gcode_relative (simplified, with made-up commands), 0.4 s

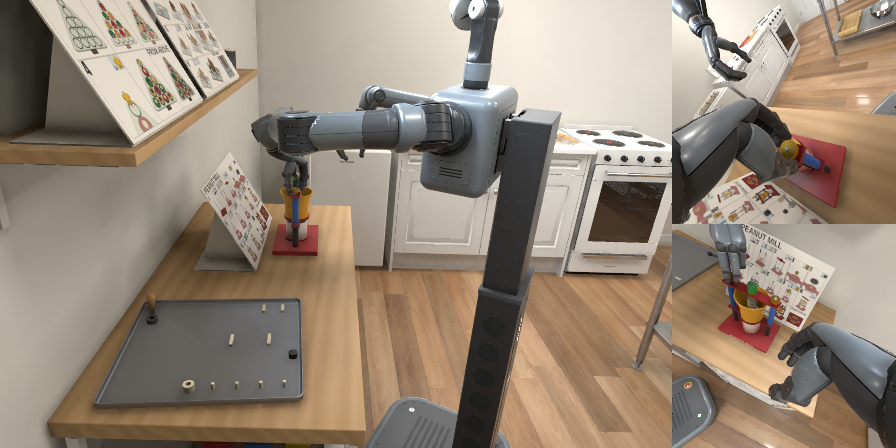R 514 -255 273, -32 13 -94, 83 51 -21, 40, tips 17 18 124, 26 75 125, 6 75 124, -15 75 121. L 559 52 231, 0 1 -100, 21 98 1, 29, tips 16 -21 123, 25 -66 125, 6 -66 125, -14 -43 56. Base. Camera -258 1271 739, 44 -81 -40, -87 -49 3

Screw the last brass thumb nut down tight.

T1 G91 G1 X0.0 Y0.0 Z0.0 A0.0 B0.0 C0.0 S39.9
T2 G91 G1 X1.5 Y0.6 Z-0.5 A0.0 B0.1 C33.6 S29.9
T2 M100 (thumb) 0.9 -2.9 -0.3
T2 M100 (index) 0.1 -1.5 0.4
T2 M100 (middle) 0.0 -1.2 0.1
T2 M100 (ring) 0.1 1.9 6.6
